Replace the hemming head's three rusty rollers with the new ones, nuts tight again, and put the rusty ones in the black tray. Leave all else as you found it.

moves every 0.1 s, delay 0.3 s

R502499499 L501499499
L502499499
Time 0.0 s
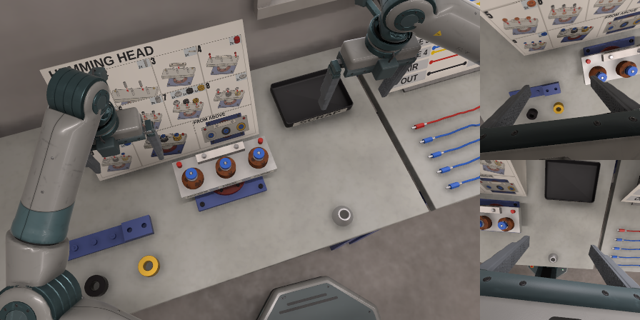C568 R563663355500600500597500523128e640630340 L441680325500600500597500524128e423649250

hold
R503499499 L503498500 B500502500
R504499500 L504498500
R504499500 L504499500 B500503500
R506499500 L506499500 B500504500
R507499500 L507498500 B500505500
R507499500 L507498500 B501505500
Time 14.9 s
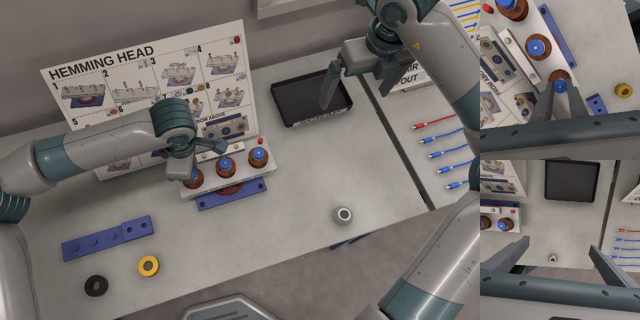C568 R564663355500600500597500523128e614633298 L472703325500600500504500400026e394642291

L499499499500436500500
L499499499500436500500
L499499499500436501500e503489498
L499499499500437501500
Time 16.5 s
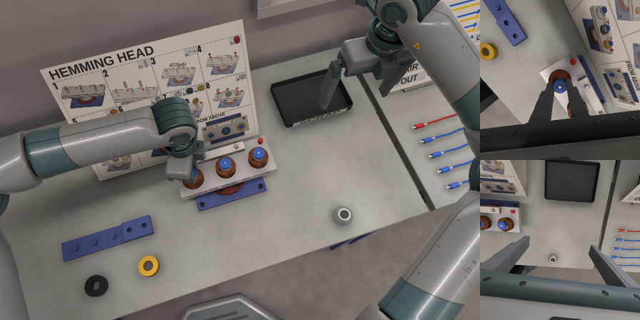C568 R564663355500600500597500523128e614633298 L472703325500600500503500600026e396626288

L499499499500508500514
L499499499500518500512
L499499499500536500500
L499499498500552500500e499512504
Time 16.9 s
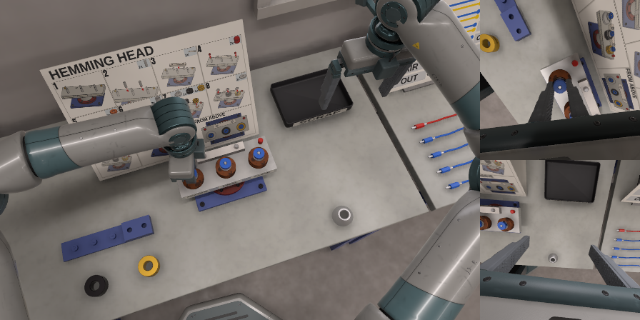C568 R564663355500600500597500523128e614633298 L472703325500600500497500600026e396626287

L499499498500563500500
L499499498500567500500
L500500499500567500500e499516504
L499500499500567500500
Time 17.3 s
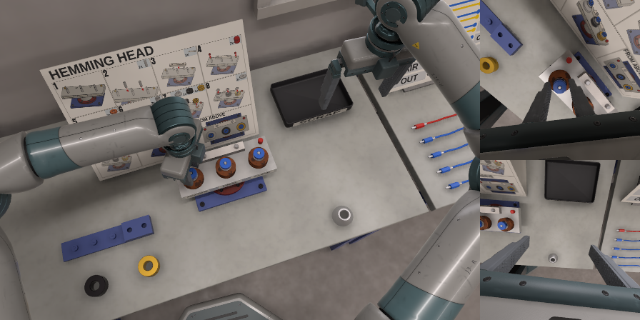C568 R564663355500600500597500524128e614633298 L472703326500600500535500594038e396628288

L499499499500567500500
L499499498500568500500e501513504
L500499499500568500500
L499499499500568500500
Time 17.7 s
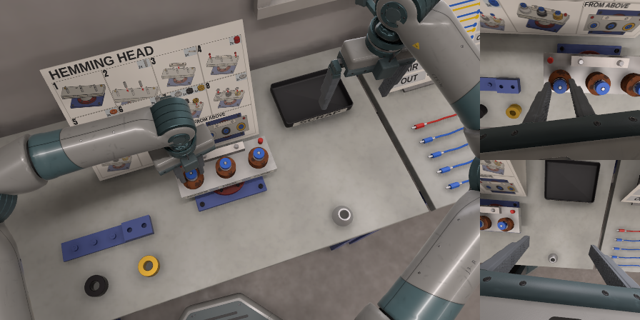C568 R564664355500600500597500523128e614633298 L472703326500600500592500538038e395633289

L500500498500567500500
L499500499500567500500e502511503
L499499499500567500500
L499499499500567500500
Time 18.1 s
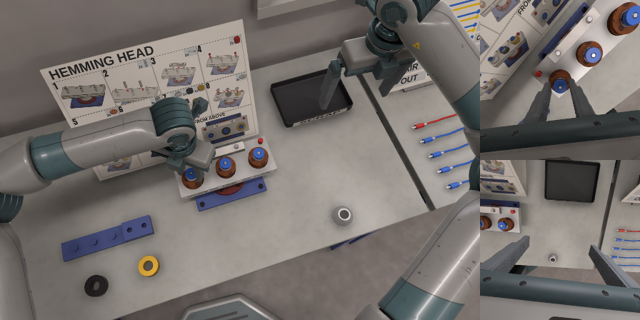C568 R564663355500600500597500524128e614633298 L472703325500600500585500447038e394639291

L499499498500567500500
L500499498500568500500e502508502
L499500498500568500500
L500499499500568500500
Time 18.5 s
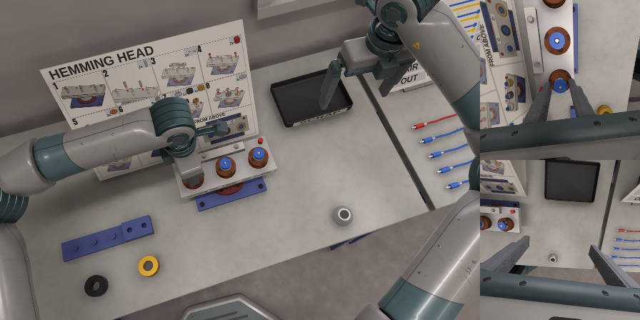C568 R564663355500600500597500523128e614633298 L472703326500600500528500404038e394642291

L500499499500567500500
L499499499500567500500e502509502
L499500499500567500500
L499500499500567499500e501505501
